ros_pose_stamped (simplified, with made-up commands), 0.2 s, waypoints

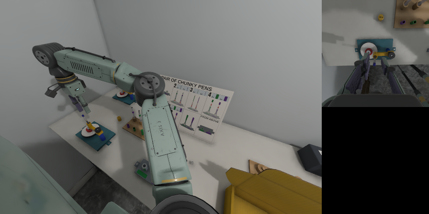R 402 565 1000, 0 1 -100, -4 -100 -1, 31. Base. Camera 230 41 1345, 67 37 -64, 48 -88 0
pose: {position: {x: 0.4020, y: 0.5648, z: 1.0000}, orientation: {x: -1.000, y: 0.020, z: 0.000, w: 0.003}}
gripper: {position: 0.0305}
base: {forward: 0.0000, left: 0.0000, turn_left: 0.000}

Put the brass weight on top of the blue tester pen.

pose: {position: {x: 0.4407, y: 0.5559, z: 0.9884}, orientation: {x: -1.000, y: 0.023, z: 0.002, w: 0.002}}
gripper: {position: 0.0371}
